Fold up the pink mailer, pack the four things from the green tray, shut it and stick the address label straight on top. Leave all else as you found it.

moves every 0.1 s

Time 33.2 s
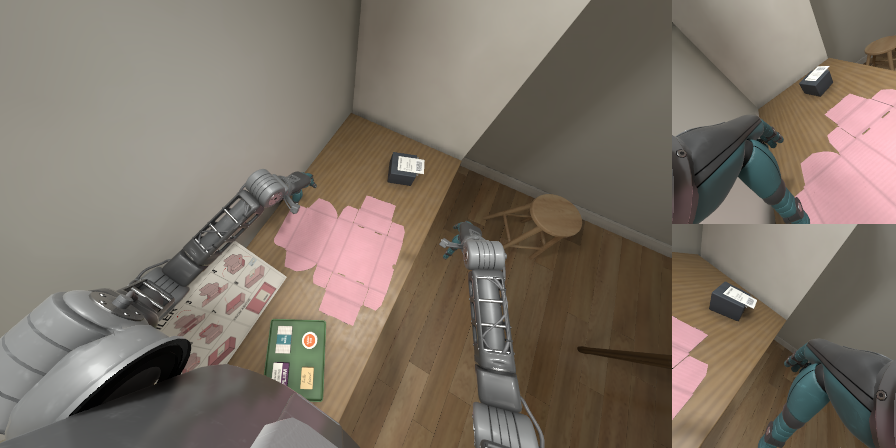C568 R597684303500600499550501587096t515488623i521606624m504606625r487607622e578638191 L472673339500600500450500414096t515512623i521394624m504394625r487393622e395639256 E530568

hold
E490500
E464501
E431502
E404503
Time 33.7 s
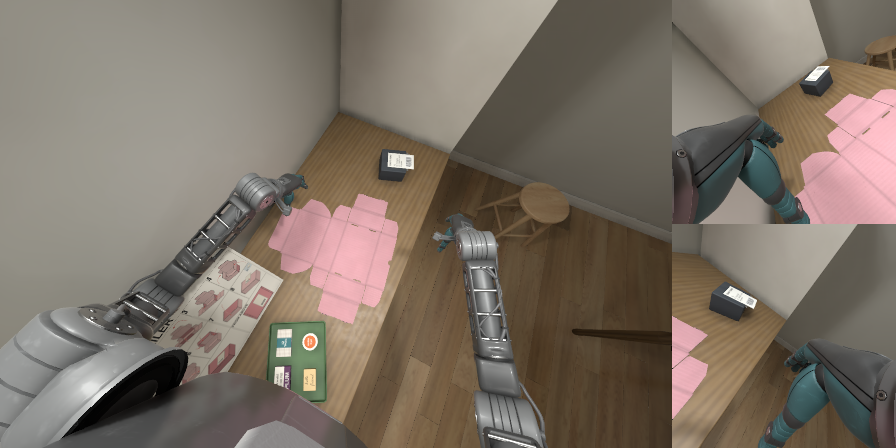C568 R592684309500600499544501590096t515488623i521606624m504606625r487607622e580638196 L465673337500600500455500411096t515512623i521394624m504394625r487393622e393639249 E527568

E395504
E409503
E440502
hold
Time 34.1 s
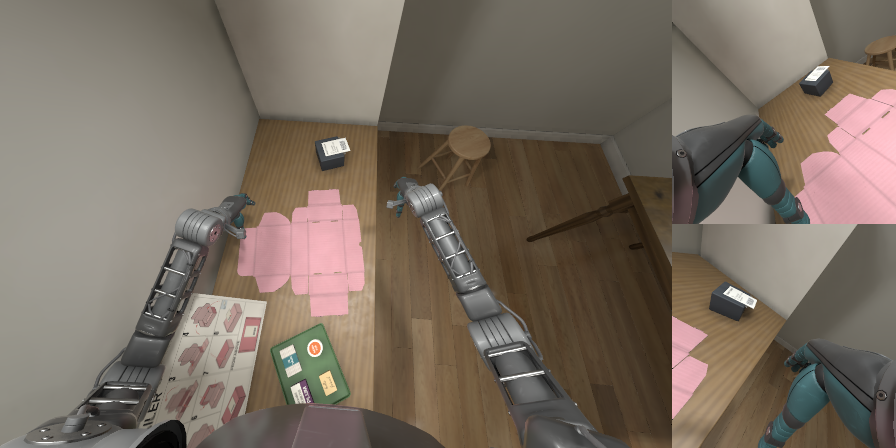C568 R556680345500600499504501600096t515488623i521606624m504606625r487607622e590635237 L428669320500600500495500400096t515512623i521394624m504394625r487393622e398636211 E504569

hold
hold
hold
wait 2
R500499500 L500499500
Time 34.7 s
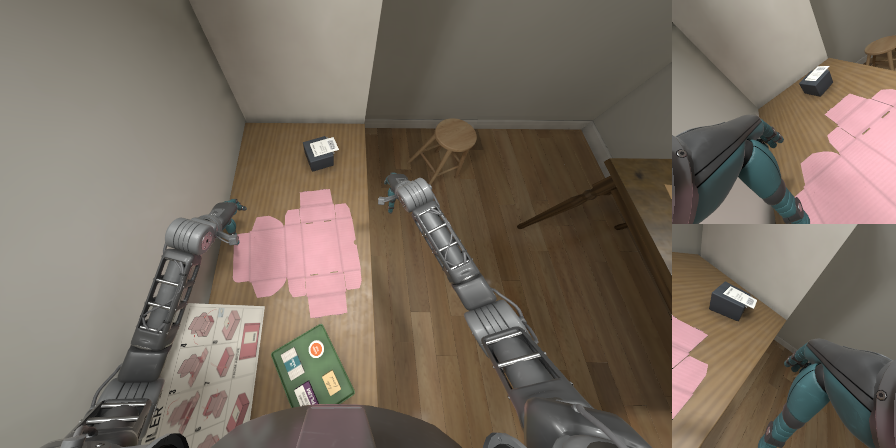C569 R548683350500600499499501600096t515488623i521606624m504606625r487607622e588637243 L422672317500600500500500400096t515512623i521394624m504394625r487393622e398638207 E500569

R500494500e500494500 L500494500e500494500
R500486500e500486500 L500486500e500486500
R500477501e500479500 L500477501e500479500
R500473500e501477501 L500473500e499477501
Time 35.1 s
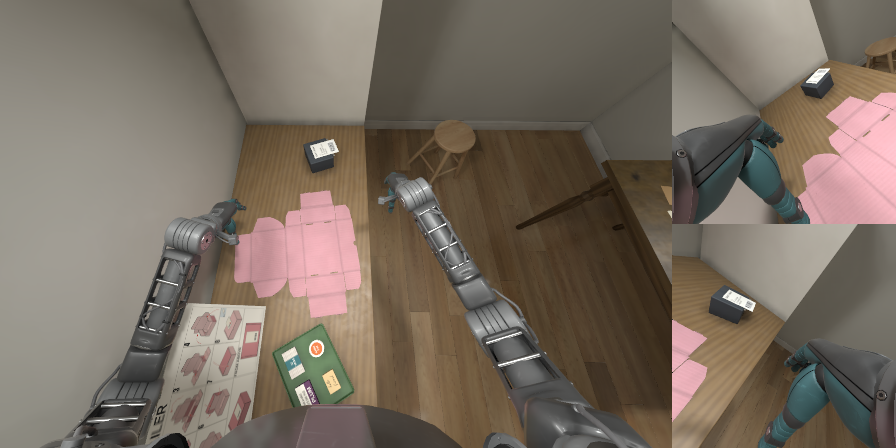C568 R548678348500600499499501600096t515488623i521606624m504606625r487607622e588633242 L422667317500600500500500400096t515512623i521394624m504394625r487393622e397634206 E500569

R500473500e501477501 L500473500e499477501
R500477500e500478500 L500476500e500478500
R500483500e499479499 L500483500e501478499
Re499485499 L500492500e501485498
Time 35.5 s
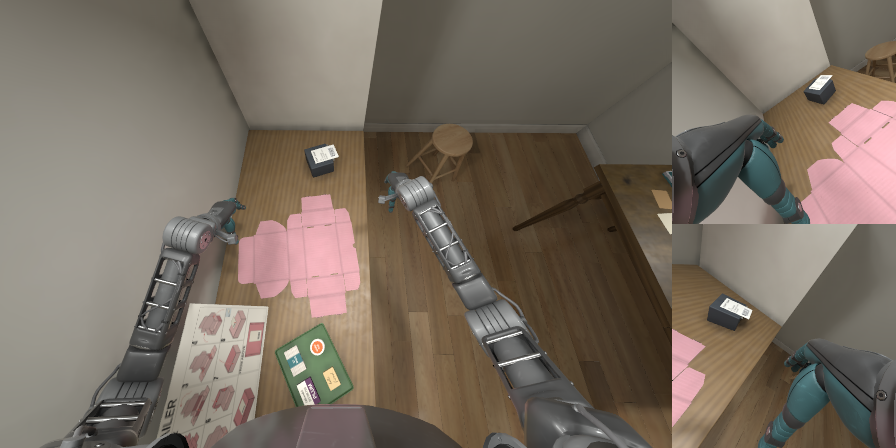C569 R549679350500600499500501600096t515488623i521606624m504606625r487607622e589634243 L423667318500600500500500400096t515512623i521394624m504394625r487393622e398635208 E500569

hold
hold
hold
hold
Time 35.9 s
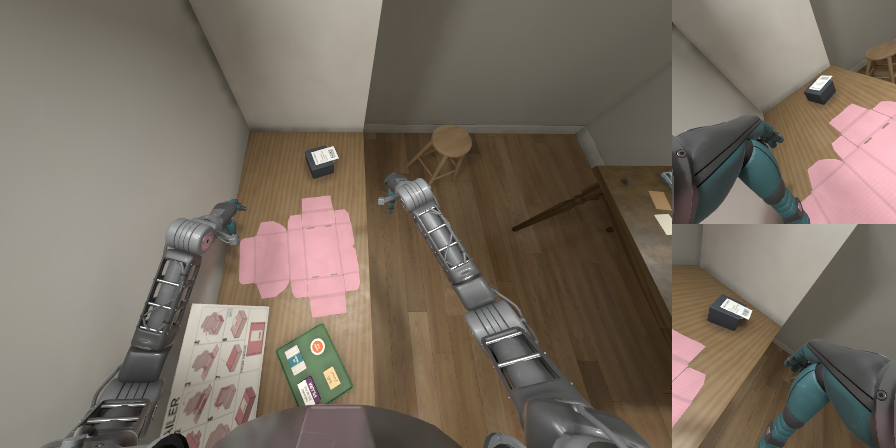C568 R548680348500600499500501600096t515488623i521606624m504606625r487607622e588634242 L422669317500600500500500400096t515512623i521394624m504394625r487393622e397636206 E500569

hold
R500499500 Lm500501500
Li498500500m500515500r500508501
Li496500500m500547485r500538496
Li495500500m501555465r502563471
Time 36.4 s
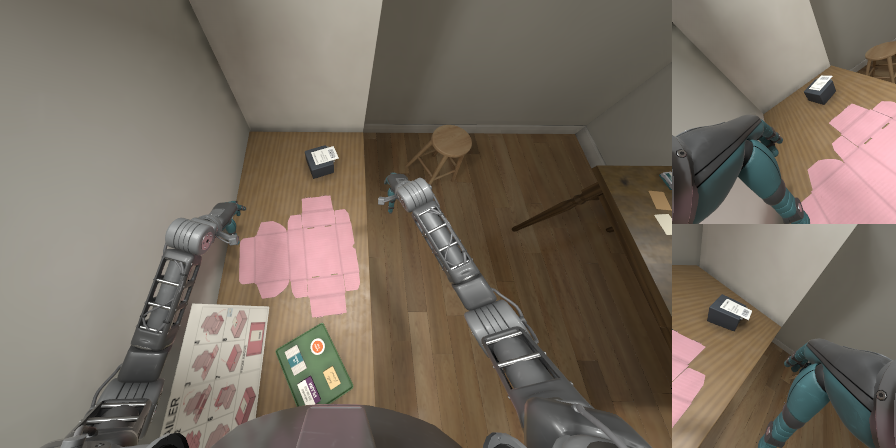C568 R548680348500600499500501600096t515488623i521606624m504606625r487607622e588634242 L422669317500600500500500400086t515512623i518395624m504427619r487419621e397636206 E500569

Lm502542453r502554450
Li498500500m502518464r503528454
Lr501505473
hold
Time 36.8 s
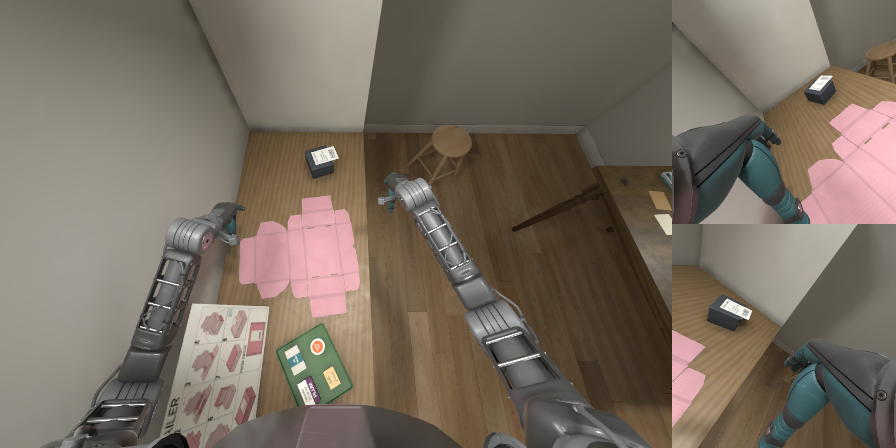C568 R548680348500600499500501600096t515488623i521606624m504606625r487607622e588634242 L422669317500600500500500400071t515512623i516395624m506456576r490461571e397636206 E500569

Lr500499495
Rm500499500
Ri498500500m500485500r500492501
Ri496500500m500453485r500462496
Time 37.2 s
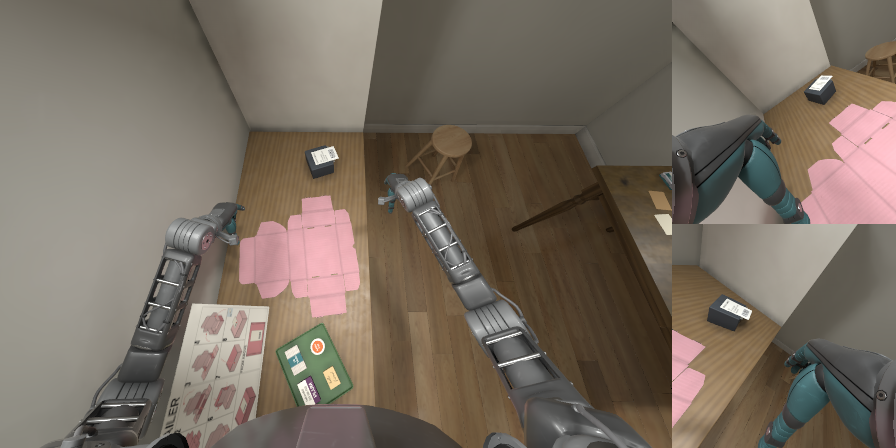C568 R548680348500600499500501600096t515488623i520606624m504597625r487601622e588634242 L422669317500600500500500400072t515512623i516395624m506457575r490460566e397636206 E500569

Ri495500500m501445465r502437471
Rm502458453r502446450
Ri498500500m502482464r503472454
Rr501495472
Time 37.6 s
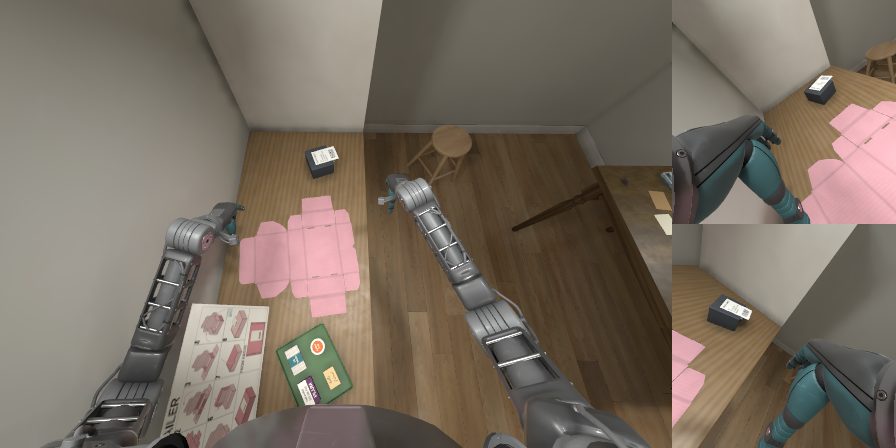C568 R548680348500600499500501600072t515488623i516604624m506544577r490539573e588634242 L422669317500600500500500400072t515512623i516395624m506457575r490460566e397636206 E500569

Rr500500490
Rr500501495
R499503488500498500500t500511501i500489501 L508504490t500489501i500511501
R498507467500495500500 L522512473t500488501
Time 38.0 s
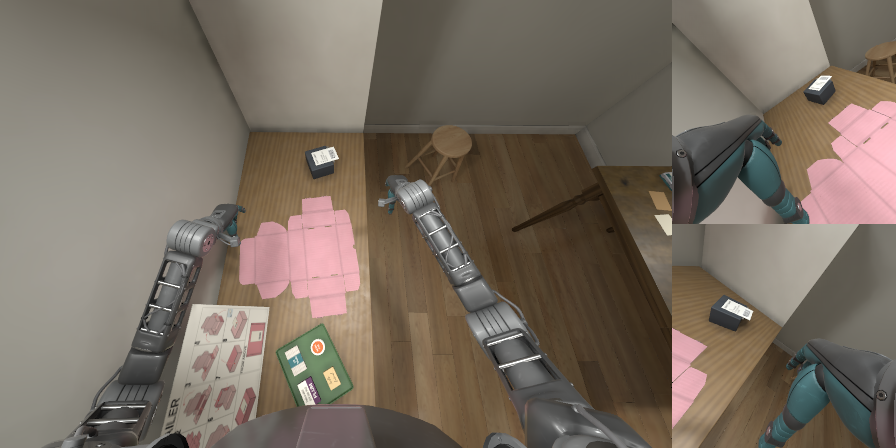C568 R548680345500600499498501600063t515494624i516599625m506543575r490540566e588634241 L423670315500600500500500400062t515506624i515401625m506457575r490460566e397636205 E500569

R498512448500492500500t500513501i500487500 L534520458t500487501i500513500
R498513442500490500500t500510496i499487489 L538523453500501500500t500490497i499513489
R496512443500490500500t500511490i500486484 L538522454t500489490i500514484
R496512443500491500500t501513483i501489484 L537522454t501487483i501511484
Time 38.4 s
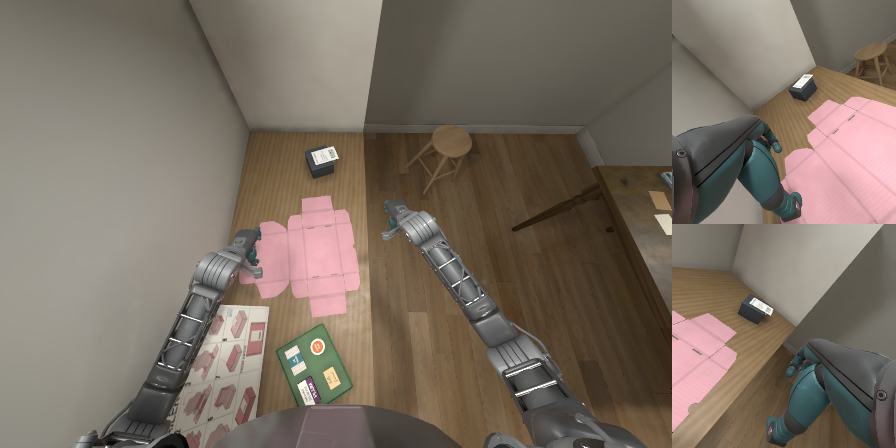C568 R546685323500600500485500599038t515509618i515580612m506543575r490540566e598636224 L438679296500600501499501400037t515491619i515420612m506457575r490460566e403637189 E500569

R496513442500491500500i501497493 L538522454i501503493
R497513443499490500500i500499498 L538521455t500496492i500501498
R497512443499490500500t499501500i500499500m500500499 L538521454500501500500t499499500i500501500m500500499
R496512444500491501500t500505501i501494498m500500497r500500498 L537522454t500496501i501506498m500500497r500500498
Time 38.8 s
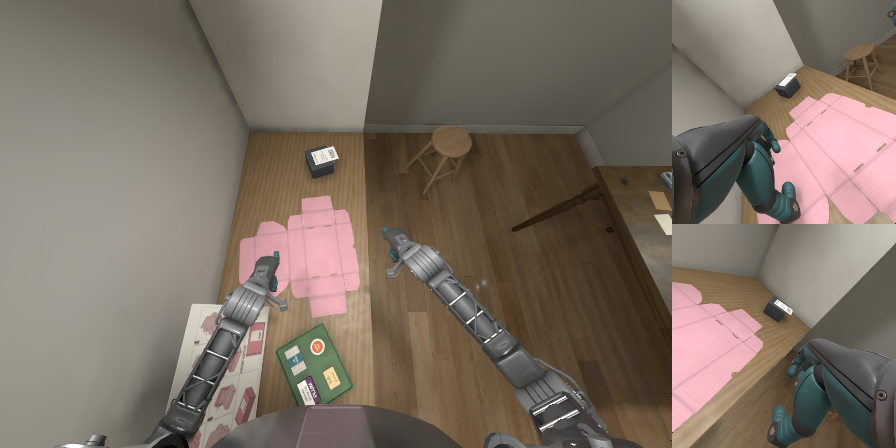C568 R545690300500600500472500596030t516516608i516577608m506543574r490540566e607633207 L454687277500600500498500400029t516484609i516423608m506457574r490460566e412635173 E500569

R495513443500491501500t500502500i500499500m500500499r500501500e522482465 L537523454t500499500i500501500m500500499r500501500
R496513443500491500500t500500498i500501500m500500501r500500501 L537522454t500500498i500499500m500500501r500500501
R497512443500490500500 L538522454r500500501
R496513443499490500500 L537522454e514486476
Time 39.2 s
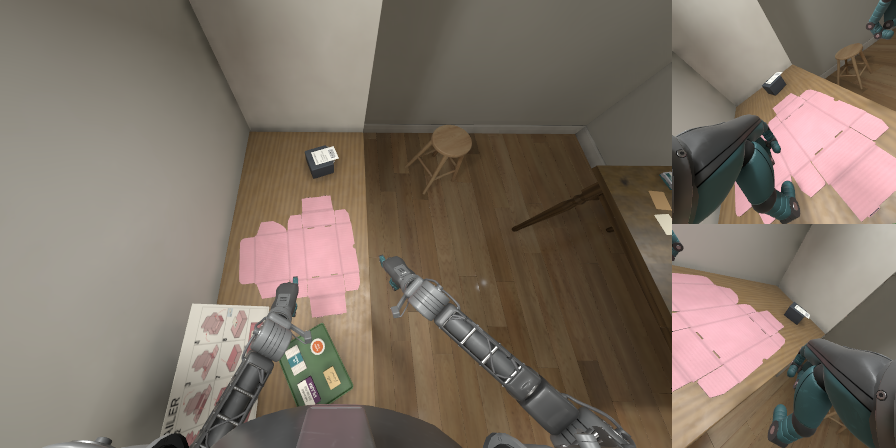C568 R544694280500600500462500592028t516517607i516577608m506543574r490540566e615626193 L467695261500600500498500400028t516483607i516423608m506457574r490460566e422629159 E500569

R497513443499490500500 L530518464500501500500e504491487
R496512444500491500500 L515509482
R497509455500493500500
R499505476
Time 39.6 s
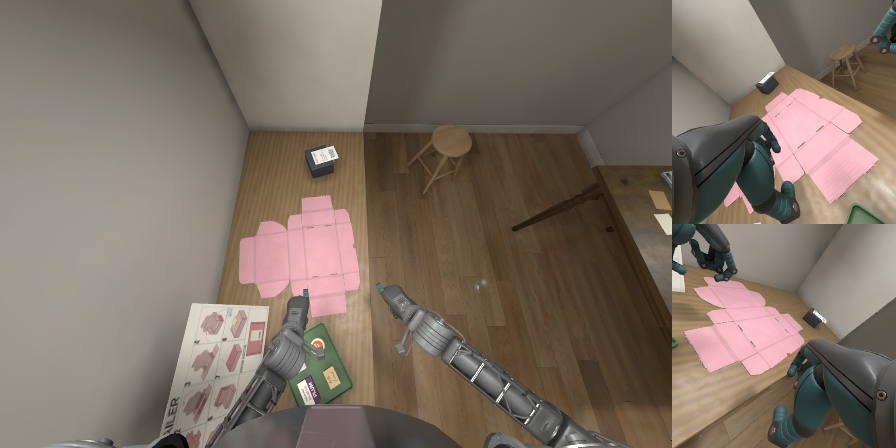C568 R542699257500600500450500587029t516516607i516577608m506543574r490540566e619618182 L475699251500600500497500400029t516484607i516423608m506457574r490460566e423626155 E500569

hold
R500500501
hold
hold
B501500503
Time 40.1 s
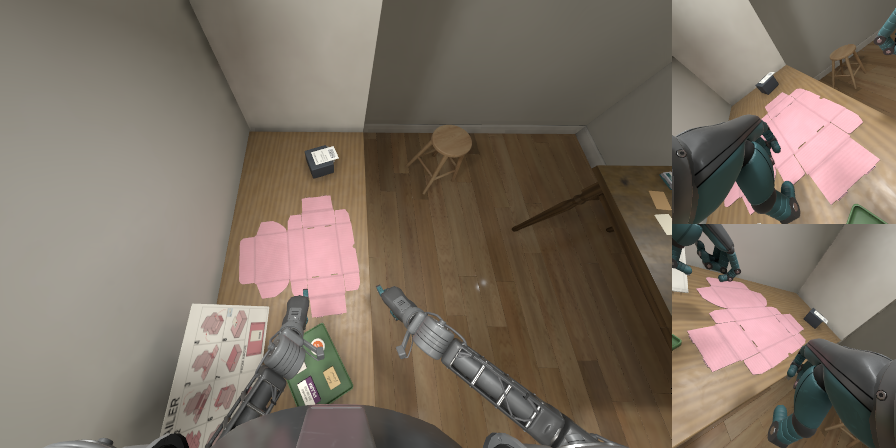C568 R542699257500600500450500587029t516516607i516577608m506543574r490540566e619617181 L475699252500600500496500400029t516484607i516423608m506457574r490460566e423626155 E500569

B504500509
B507500517
B510500525
B513499532
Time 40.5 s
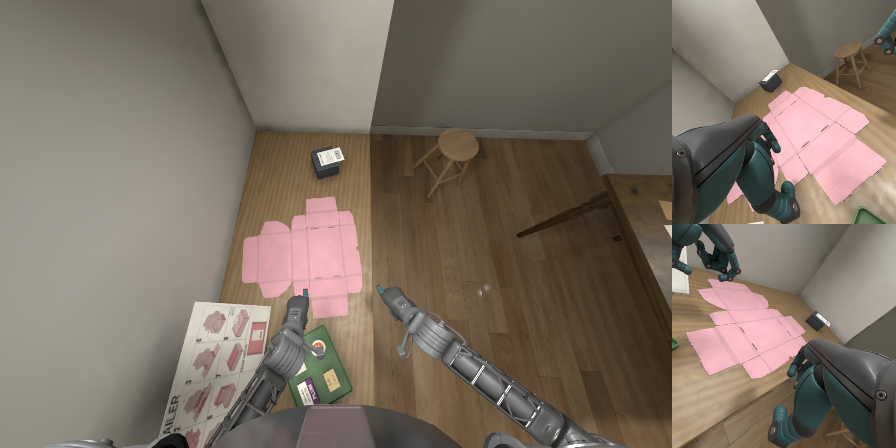C569 R541704257500600500450500586029t516516607i516577608m506543574r490540566e619622182 L474704252500600500497500400029t516484607i516423608m506457574r490460566e423631155 E500569

B516499539
B520499545
B523498551
B526496557
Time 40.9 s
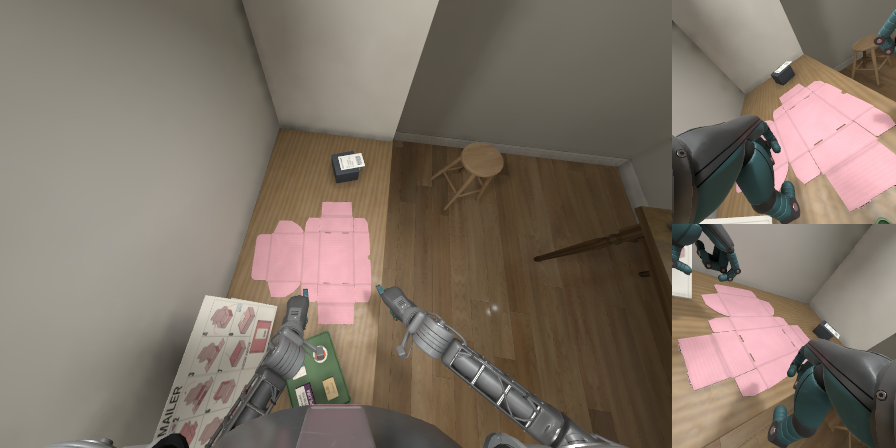C569 R540705259500600500449500586029t516516607i516577608m506543574r490540566e618623185 L472705253500600500498500400029t516484607i516423608m506457574r490460566e422632156 E500569

B529495563
B533493569
B536490574
B538488578
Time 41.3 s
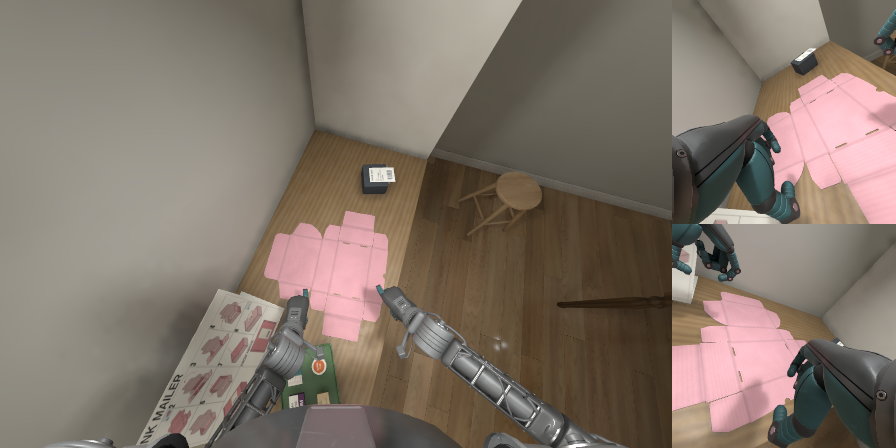C569 R544699256500600500447500585029t516516607i516577608m506543574r490540566e624617183 L477698248500600500500500400029t516484607i516423608m506457574r490460566e428626150 E500569

B540485581
B541482584
B542478587
B542475589
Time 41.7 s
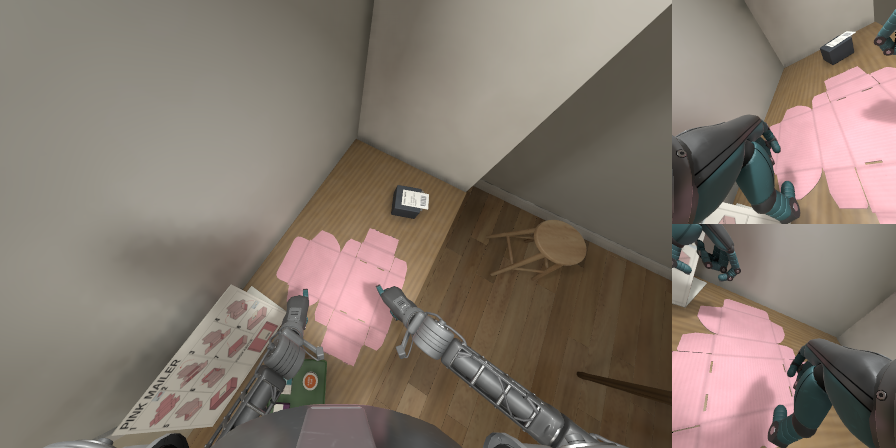C568 R544699265500600500448500585029t516516607i516577608m506543574r490540566e623617192 L477699258500600500500500400029t516484607i516423608m506457574r490460566e428626159 E500569

B542472591
B541469592
B539466593
B536464592
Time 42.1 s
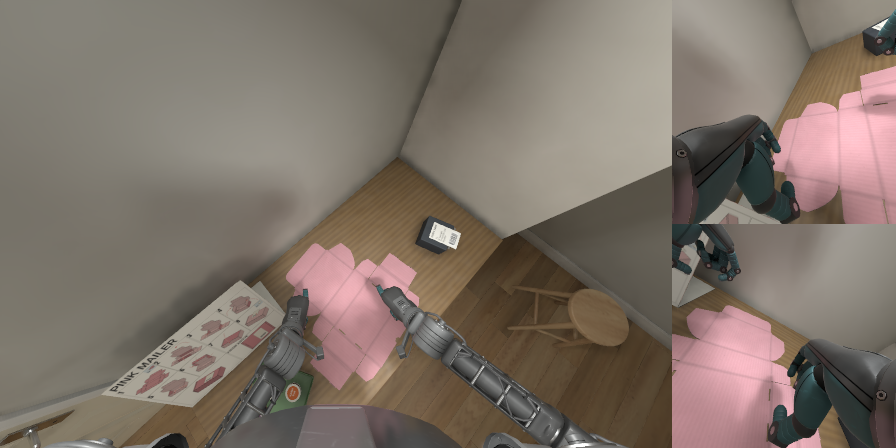C569 R542694258500600500448500585029t516516607i516577608m506543574r490540566e621612185 L474694251500600500500500400029t516484607i516423608m506457574r490460566e425622153 E500569

B533462591
B530461589
B527461588
B523461585
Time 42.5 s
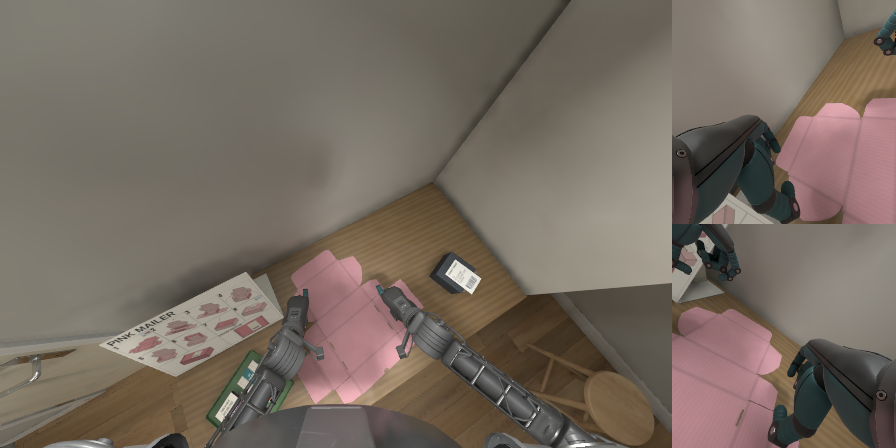C569 R538700260501600500447500585029t516516607i516577608m506543574r490540566e617618187 L471700253500600500500500400029t516484607i516423608m506457574r490460566e422627154 E500569

B519462582
B516464578
B513466574
B510468569
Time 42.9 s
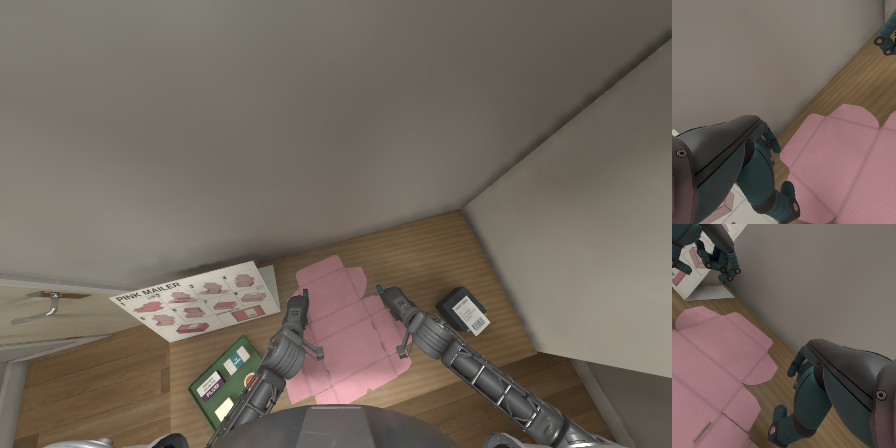C568 R544701259500600500448500585029t516516607i516577608m506543574r490540566e623619185 L477701252500600500499500400029t516484607i516423608m506457574r490460566e428628153 E500569

B507471564
B505474558
B504477552
B503480546
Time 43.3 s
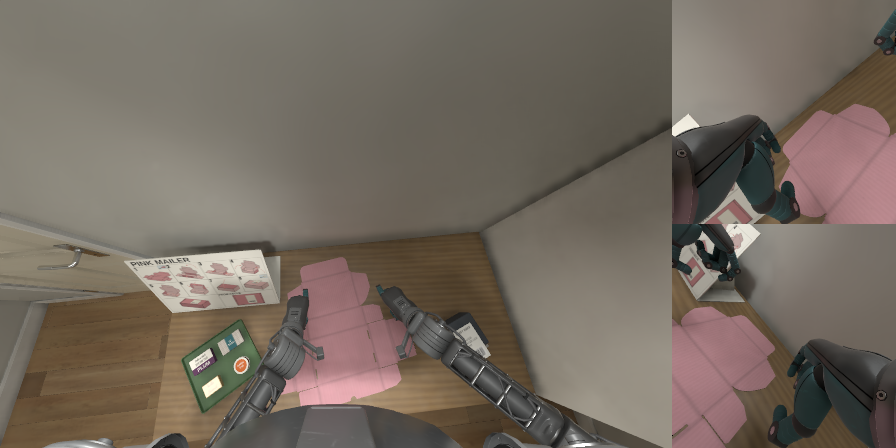C569 R543700257500600500449500586029t516516607i516577608m506543574r490540566e621618183 L475700251500600500498500400029t516484607i516423608m506457574r490460566e425627153 E500569

B501484539
B500487532
B500490525
B500493518
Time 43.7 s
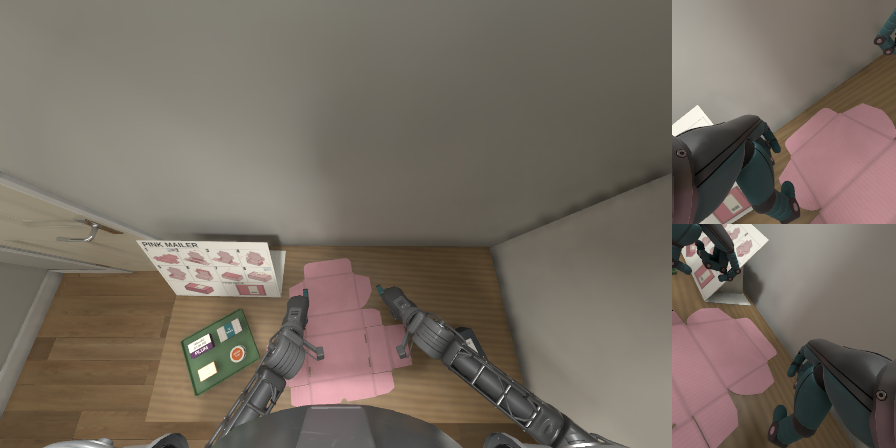C568 R543699257500600500450500587029t516516607i516577608m506543574r490540566e620617182 L476699252500600500496500400029t516484607i516423608m506457574r490460566e424626156 E500569

B500496511
hold
L500500500
hold
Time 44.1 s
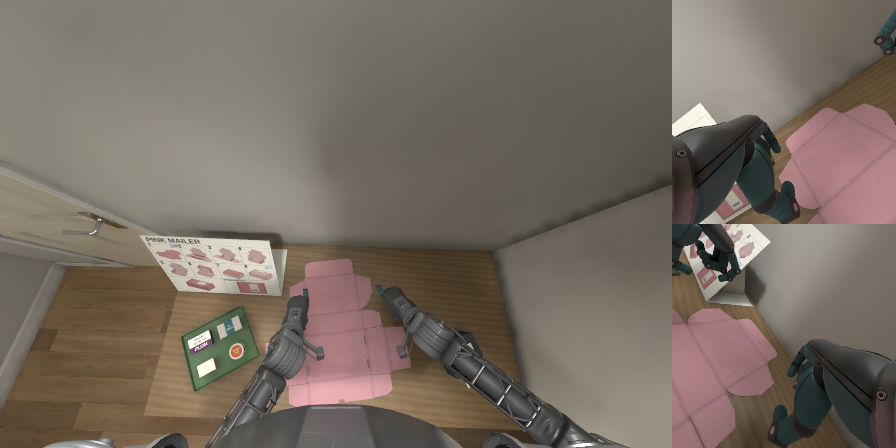C568 R543699257500600500451500587029t516516607i516577608m506543574r490540566e619617181 L475699253500600500496500400029t516484607i516423608m506457574r490460566e423626156 E500569

hold
hold
hold
L503499501501501500500
L509498504502502499500e495504506
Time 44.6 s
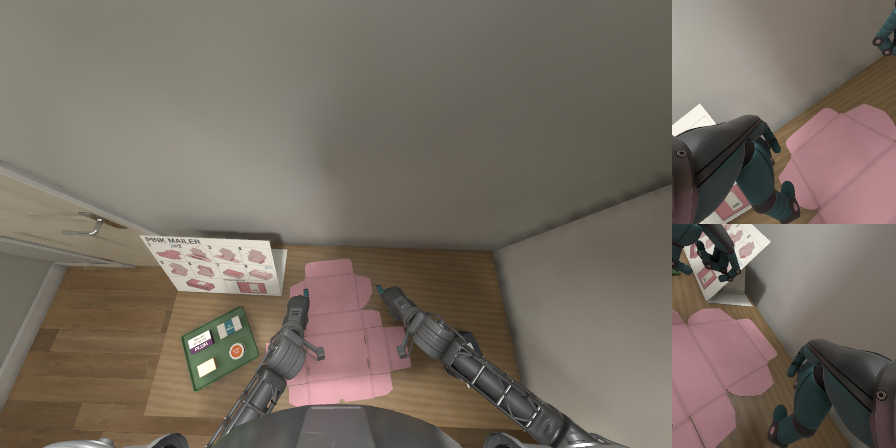C568 R543699257500600500451500587029t516516607i516577608m506543574r490540566e619617181 L476699252500600501495501400029t516484607i516423608m506457574r490460566e423626156 E500569

L516496506504503497500e490507512
L522494508505504496500e486510517
L528493507506506495500e483511522
L532492506507508495500e479513528
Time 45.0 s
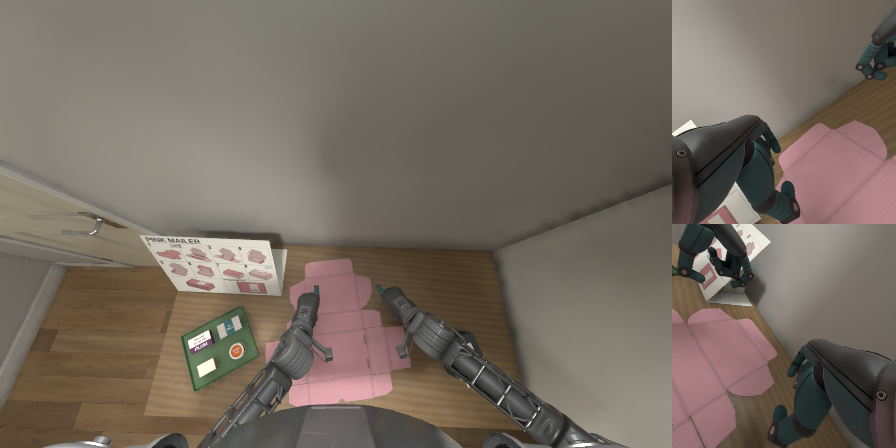C568 R543699257500600500451500587029t516516607i516577608m506543574r490540566e619617181 L486696256506600508489509401029t516484607i516423608m506457574r490460566e418630162 E500569

L534493503508509494500e475512533
L532495499509511494500e473511538
L529499494508512495500e470508542
L522503489508513496500e468505545
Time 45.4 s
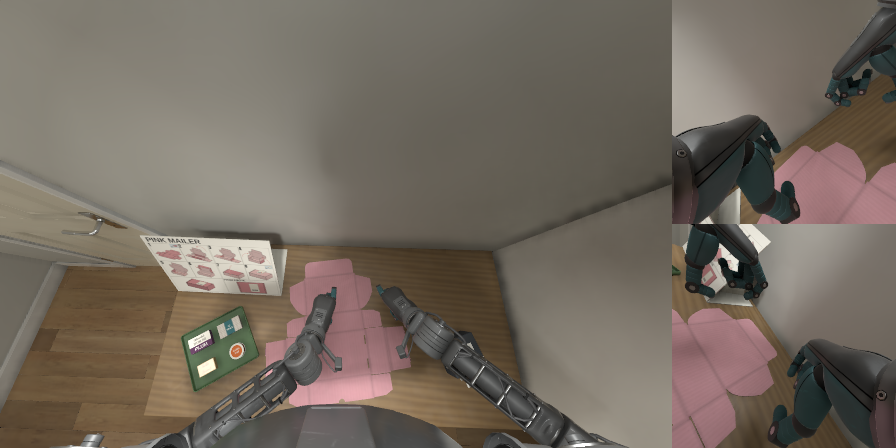C568 R543699257500600500451500587029t516516607i516577608m506543574r490540566e619617181 L499695255514597518475521406029t516484607i516423608m506457574r490460566e408634177 E500569

L513509485507513497500e467501547
L503514482506513497500e466496547
L491519481504512499500e466491547
L480523481503512500500e466486545
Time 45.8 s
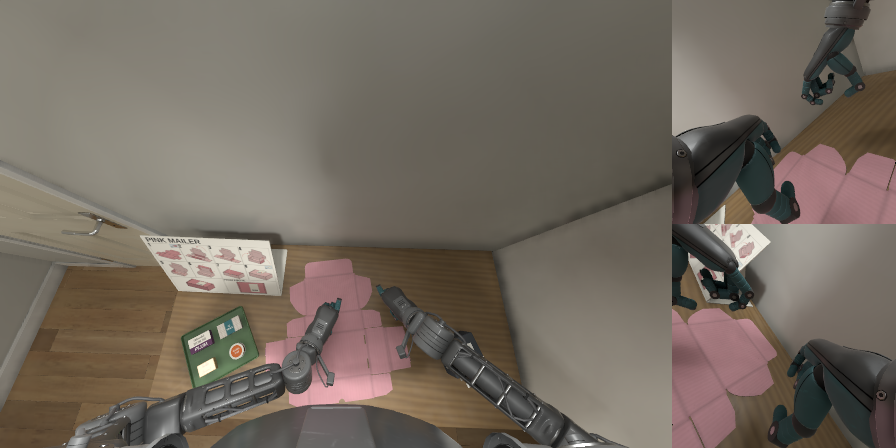C568 R543699257500600500451500587029t516516607i516577608m506543574r490540566e619617181 L500699249520595522461528412029t516484607i516423608m506457574r490460566e395633195 E500569

L469526482502510502500e468482542
L460527484500509503500e470479537
L454526487499507503500e472476533
L450524490499506504500e475475528
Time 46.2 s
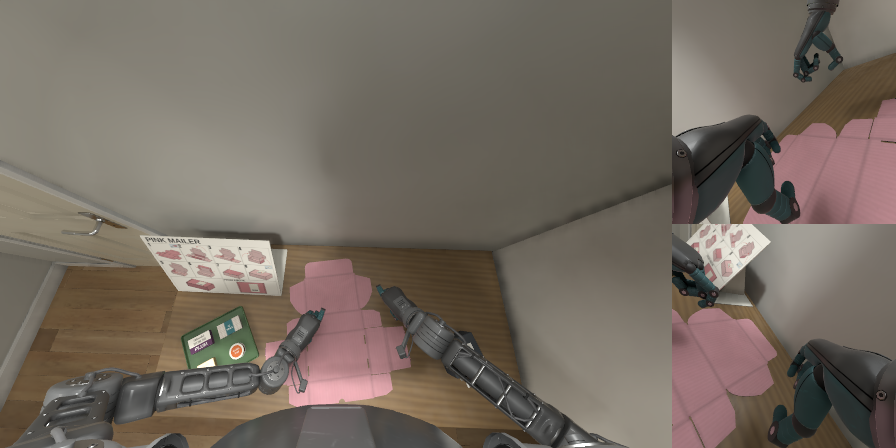C568 R543699257500600500451500587029t516516607i516577608m506543574r490540566e619617181 L484710242519596521450528418029t516484607i516423608m506457574r490460566e383625211 E500569

L450521492499505504500e478476523
L452517494498503504500e481477517
L456513495498502504500e484480513
L463510496498501504500e488483510
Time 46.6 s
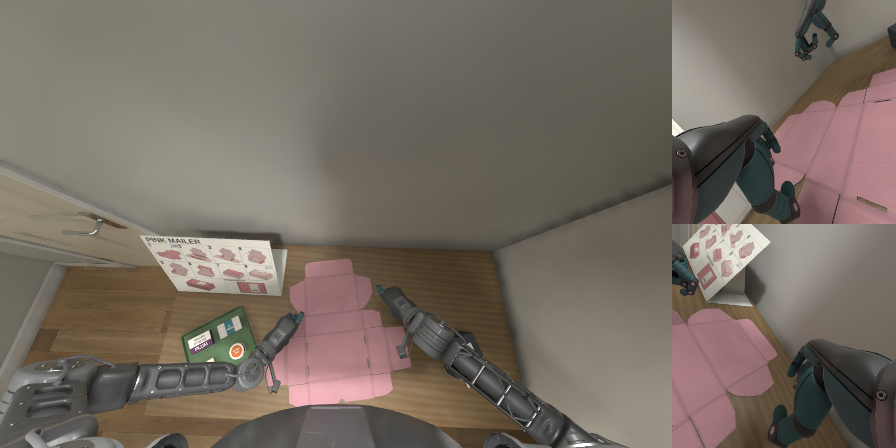C568 R543699257500600500451500587029t516516607i516577608m506543574r490540566e619617181 L465717240515597518444524420029t516484607i516423608m506457574r490460566e376616218 E500569

L472507498e491487507
L482504499499500501500e495492504
L491502499
hold
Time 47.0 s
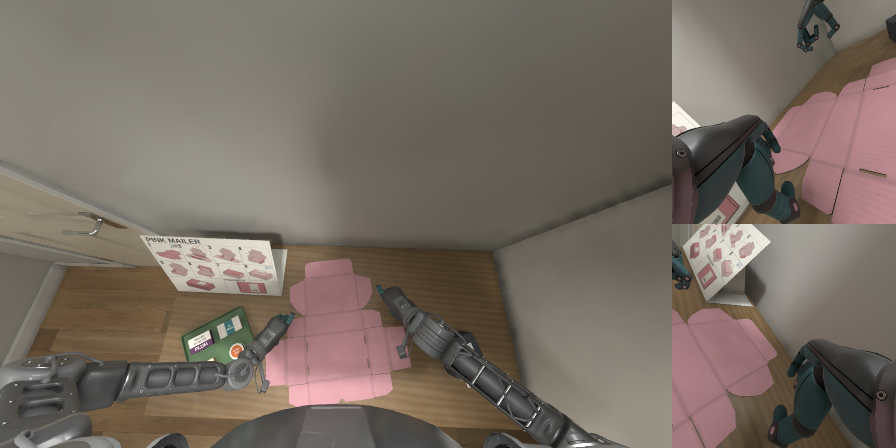C568 R543699257500600500451500587029t516516607i516577608m506543574r490540566e619617181 L456719239513598517443521420029t516484607i516423608m506457574r490460566e373612220 E500569

hold
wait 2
R499501499
R497502498e500501502
R495505495e501501505
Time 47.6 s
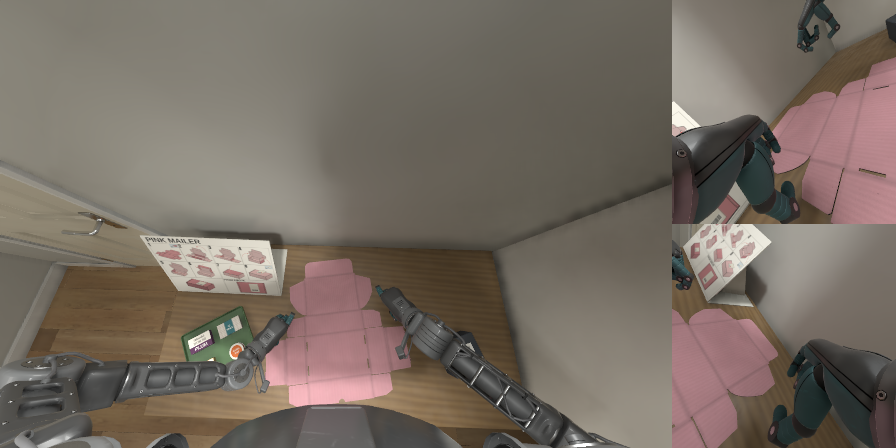C568 R542699256500600500451500587029t516516607i516577608m506543574r490540566e619617181 L456719239512598517443521420029t516484607i516423608m506457574r490460566e373612220 E500569

R493507494500499499500e502502508
R491509490500499499500e501503509
R489511488501498499500e501503511
R488513485501498499500e501503512
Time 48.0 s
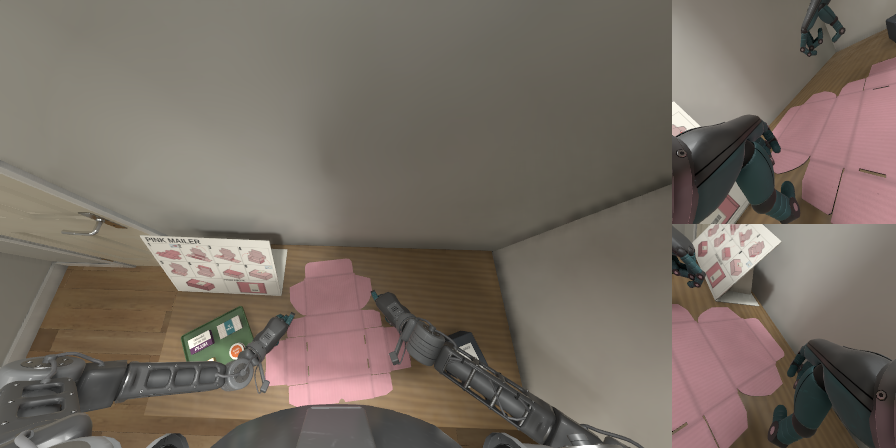C568 R539702253502600500450500586029t516516607i516577608m506543574r490540566e620618184 L456719239512598517443521420029t516484607i516423608m506457574r490460566e373612220 E500569

R487514483501498499500e502503515
R487514481502497499500e502503517
R488515478503496499500e503502518
R490515476503496499500e503502518
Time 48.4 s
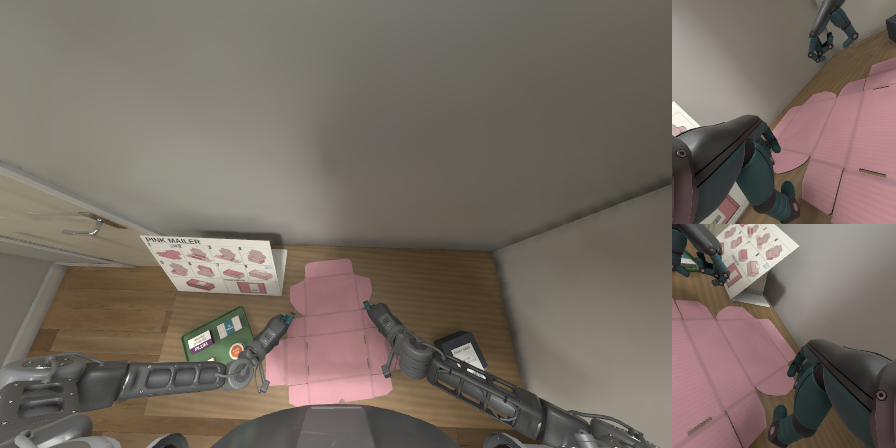C568 R534708246503600504446499584029t516516607i516577608m506543574r490540566e621619190 L456719239512598517443521420029t516484607i516423608m506457574r490460566e373612220 E500569

R491515474504495500500e504501519
R494514472504494501500e504500519
R497513469504493501500e505498519
R500512468504493502500e505497519
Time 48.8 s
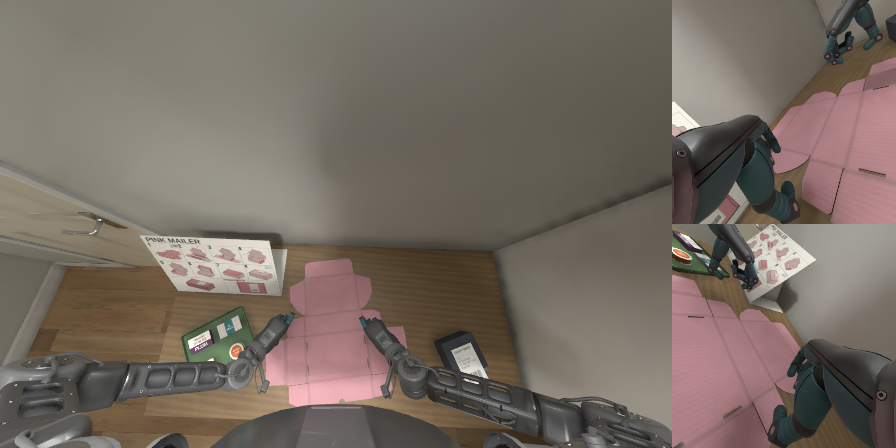C568 R531714233502599511439493579029t516516607i516577608m506543574r490540566e622619198 L456719239512598517443521420029t516484607i516423608m506457574r490460566e373612220 E500569

R503511467504492503500e505496519
R507510467503491503500e506495518
R509508467502491504500e506495516
R511506467502491504500e505494515
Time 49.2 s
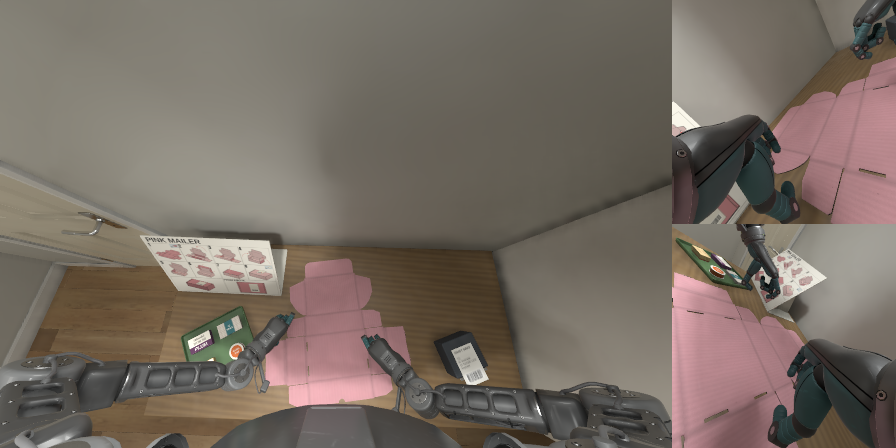C568 R533718222497599515431487572029t516516607i516577608m506543574r490540566e624618205 L456719239512598517443521420029t516484607i516423608m506457574r490460566e373612220 E500569

R512505467501491505500e505494514
R514504469500491505500e505494513
R514503472499492504500e504494511
R514501474499493503500e504494509
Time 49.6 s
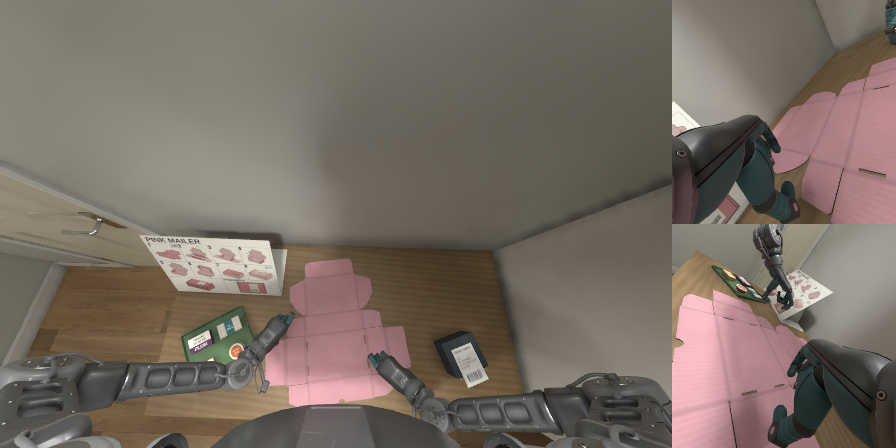C568 R538719210489598515424482563029t516516607i516577608m506543574r490540566e626615210 L456719239512598517443521420029t516484607i516423608m506457574r490460566e373612220 E500569

R512501478499494503500e503495507
R511501482499495503500e503496506
R508500486498496502500e502496505
R505500491e501498503
